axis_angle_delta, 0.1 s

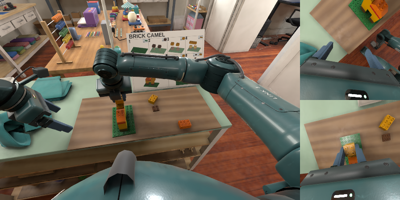R 486 51 838, 32 2 -95, 3 -100 -1, 31. L 395 232 870, 20 -28 -94, -82 -57 0, 100. Base. Camera 109 -14 1206, 68 -12 -72, -17 -99 0

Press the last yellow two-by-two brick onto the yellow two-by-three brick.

right position: 0.0 0.1 -0.2; rotation: -0.82 -0.58 0.00 0.7; gripper: 0.1
left position: 0.0 0.0 0.0; rotation: -0.84 -0.28 0.47 0.1
base: 0.0 0.0 0.0
